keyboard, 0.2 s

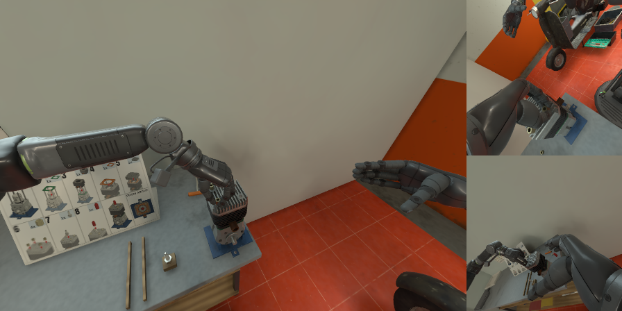R 304 268 252, -97 18 -14, -14 6 99, 96, tips 15 -12 123, 21 106 124, 4 106 125, -13 107 122, -28 104 102. L -42 383 304, -1 100 0, -100 -1 -1, 5, tips 15 -36 124, 23 -53 125, 7 -57 124, -10 -43 56, -22 -42 51. Base. Camera 639, 0 61 80, 100 0 0

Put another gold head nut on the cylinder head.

R> d1 L> e22 x5
